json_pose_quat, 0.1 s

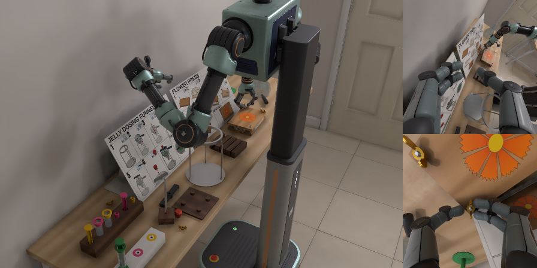R 254 -395 48, -1 0 -100, 59 81 0, 14, tips 0 -18 130, 12 14 131, -12 14 131. L 399 134 387, 6 -80 -59, -89 -32 34, 25, tips 0 22 145, 12 -20 146, -12 -21 146. Base. Camera -539 1473 1229, 41 -72 -56, -87 -50 1
{"right": {"position": [0.254, -0.395, 0.048], "rotation": [0.003, -0.309, -0.951, 0.000], "gripper": 0.014, "thumb": [0.000, -0.018, 0.130], "index": [0.012, 0.014, 0.131], "middle": [-0.012, 0.014, 0.131]}, "left": {"position": [0.399, 0.134, 0.387], "rotation": [0.371, 0.769, -0.452, 0.256], "gripper": 0.025, "thumb": [0.000, 0.022, 0.145], "index": [0.012, -0.020, 0.146], "middle": [-0.012, -0.021, 0.146]}, "base": [0.000, 0.000, 0.000]}

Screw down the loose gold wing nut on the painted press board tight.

{"right": {"position": [0.255, -0.394, 0.048], "rotation": [0.003, -0.308, -0.951, 0.000], "gripper": 0.006, "thumb": [0.000, -0.014, 0.130], "index": [0.012, 0.009, 0.131], "middle": [-0.012, 0.009, 0.131]}, "left": {"gripper": 0.026}}
